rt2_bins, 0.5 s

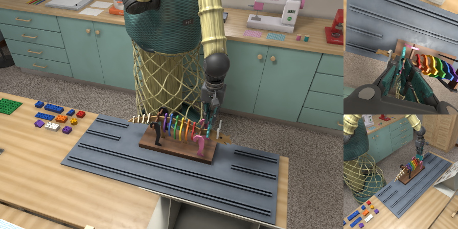R 741 -196 208, 1 -1 -100, -71 -70 0, 12. Base. Camera 1408 -691 935, -68 33 -66, 45 89 -1

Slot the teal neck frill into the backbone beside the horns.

0 89 89 148 129 128 128 228 128 128 128
